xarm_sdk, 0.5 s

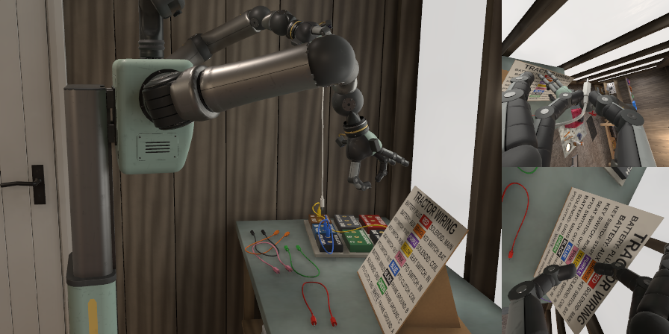R 595 -181 297, 37 3 -93, 88 29 37, 22, tips 0 -21 129, 23 103 129, 0 19 131, -23 103 129. L 568 22 641, 40 -84 -35, -34 -50 80, 4, tips 0 13 144, 23 -78 145, 0 -9 146, -23 -89 140. Base. Camera -88 -1427 606, 27 94 -19, 96 -27 1
right.set_servo_cartesian([595.1, -180.7, 297.1, 158.3, 4.4, 106.2])
right.set_gripper_position(146)
right.move_thumb(0.0, -20.7, 128.8)
right.move_index(23.0, 102.7, 128.9)
right.move_middle(0.0, 18.6, 130.8)
right.move_ring(-23.0, 102.9, 128.7)
left.set_servo_cartesian([568.5, 22.4, 640.9, 114.0, -29.3, 13.1])
left.set_gripper_position(28)
left.move_thumb(0.0, 13.0, 143.9)
left.move_index(23.0, -78.0, 145.1)
left.move_middle(0.0, -8.9, 146.0)
left.move_ring(-23.0, -89.1, 139.9)
base.move(0.0, 0.0, 0.0)

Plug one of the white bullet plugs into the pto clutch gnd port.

right.set_servo_cartesian([594.9, -180.9, 297.2, 158.3, 4.4, 106.2])
right.set_gripper_position(145)
right.move_thumb(0.0, -21.2, 128.9)
right.move_index(23.0, 103.2, 128.4)
right.move_middle(0.0, 18.7, 130.8)
right.move_ring(-23.0, 102.4, 129.0)
left.set_servo_cartesian([503.7, -48.0, 641.6, 119.1, -30.9, 2.4])
left.set_gripper_position(0)
left.move_thumb(0.0, -12.9, 129.5)
left.move_index(23.0, -78.4, 145.0)
left.move_middle(0.0, 28.7, 119.5)
left.move_ring(-23.0, -89.4, 140.1)
base.move(-0.1, 0.0, 0.0)
